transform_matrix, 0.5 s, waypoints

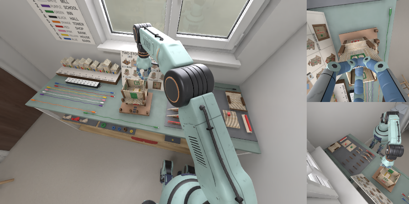R 507 378 1010, -9 1 -100, -81 57 8, 0, tips 0 -6 146, 6 2 145, -7 8 146. Base. Camera 43 224 1478, 53 11 -84, 21 -98 0
matrix: -0.572 -0.815 -0.092 0.507 -0.819 0.574 0.009 0.378 0.046 0.080 -0.996 1.010; gripper: 0.000; thumb: 0.000 -0.006 0.146; index: 0.006 0.002 0.145; middle: -0.007 0.008 0.146
base: 0.000 0.000 0.000

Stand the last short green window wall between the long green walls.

matrix: -0.566 -0.818 -0.104 0.508 -0.823 0.567 0.019 0.377 0.044 0.097 -0.994 0.933; gripper: 0.022; thumb: 0.000 0.015 0.132; index: -0.020 -0.011 0.124; middle: 0.017 -0.010 0.126
